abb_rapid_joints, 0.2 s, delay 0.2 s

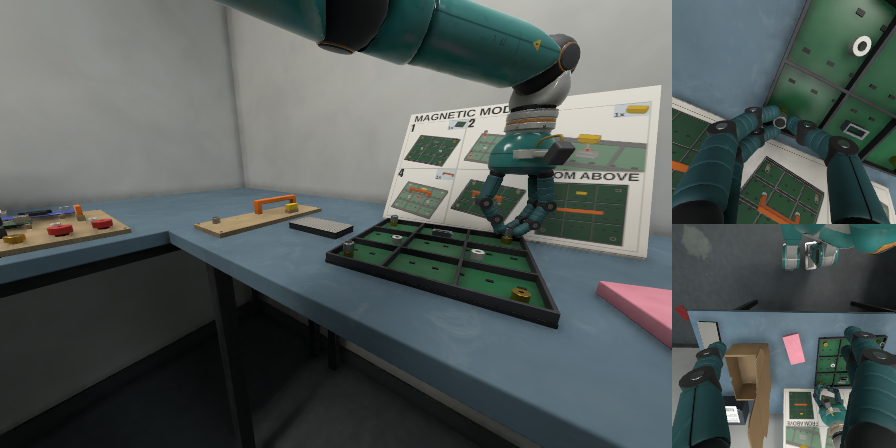R joints 144 77 -63 129 137 -101 2, 290 -150 1085, 0 0 -100, 0 100 0, 126, tips 0 -75 146, 12 74 147, -12 74 147. L joints 123 25 -93 46 -74 82 157, 639 2 836, 1 0 -100, -36 93 0, 5, tips 0 10 145, 12 -12 146, -12 -11 146. Torso joints 372. Base. Head 33 16. Camera 172 50 942, 81 52 -27, 54 -84 0
T_ROB_R: MoveAbsJ [144.0,76.8,-62.7,128.9,136.6,-101.1,2.3], vmax, fine, tool0;
T_ROB_R: g_MoveTo 126.1;
T_ROB_R: Set_thumb [0.0,-74.9,145.6];
T_ROB_R: Set_index [11.5,73.6,146.7];
T_ROB_R: Set_middle [-11.5,73.6,146.7];
T_ROB_L: MoveAbsJ [123.2,24.6,-92.8,45.6,-73.7,82.1,157.1], vmax, fine, tool0;
T_ROB_L: g_MoveTo 4.9;
T_ROB_L: Set_thumb [0.0,10.4,145.0];
T_ROB_L: Set_index [11.5,-12.5,146.0];
T_ROB_L: Set_middle [-11.5,-10.7,146.2];
Set_torso [371.9];
Set_base [0.0,0.0,0.0];
Set_head [32.6,15.6];

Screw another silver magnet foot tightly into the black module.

T_ROB_R: MoveAbsJ [143.9,76.8,-62.7,128.9,136.6,-101.1,2.3], vmax, fine, tool0;
T_ROB_L: MoveAbsJ [122.8,24.5,-92.9,45.6,-73.9,81.6,156.6], vmax, fine, tool0;
T_ROB_L: g_MoveTo 0.0;
T_ROB_L: Set_thumb [0.0,3.0,141.8];
T_ROB_L: Set_index [11.5,-6.2,143.6];
T_ROB_L: Set_middle [-11.5,-5.5,144.2];
Set_base [0.0,0.1,0.0];
Set_head [32.4,15.6];
